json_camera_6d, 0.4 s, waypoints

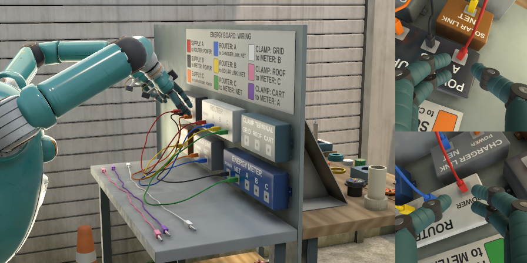R -36 -73 1773, 60 69 41, -10 -44 89, 24, tips 0 -21 145, 12 20 147, -12 20 147. L -125 -119 2006, 66 68 31, -52 12 85, 23, tips 0 21 145, 12 -20 146, -12 -19 146. Base. Camera 510, -1 -98 -19
{"right": {"position": [-0.036, -0.073, 1.773], "rotation": [-0.795, 0.575, 0.192, -0.101, -0.438, 0.893], "gripper": 0.024, "thumb": [0.000, -0.021, 0.145], "index": [0.012, 0.020, 0.147], "middle": [-0.012, 0.020, 0.147]}, "left": {"position": [-0.125, -0.119, 2.006], "rotation": [-0.540, 0.721, -0.434, -0.520, 0.119, 0.846], "gripper": 0.023, "thumb": [0.000, 0.021, 0.145], "index": [0.012, -0.020, 0.146], "middle": [-0.012, -0.019, 0.146]}, "base": [0.000, 0.000, 0.000]}

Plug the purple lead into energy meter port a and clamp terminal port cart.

{"right": {"position": [-0.099, -0.060, 1.721], "rotation": [-0.733, 0.534, 0.421, 0.184, -0.440, 0.879], "gripper": 0.024, "thumb": [0.000, -0.021, 0.145], "index": [0.012, 0.020, 0.146], "middle": [-0.012, 0.019, 0.147]}, "left": {"position": [-0.181, -0.112, 1.983], "rotation": [-0.357, 0.744, -0.565, -0.729, 0.156, 0.666], "gripper": 0.023, "thumb": [0.000, 0.020, 0.145], "index": [0.012, -0.019, 0.146], "middle": [-0.012, -0.020, 0.146]}, "base": [0.000, 0.000, 0.000]}
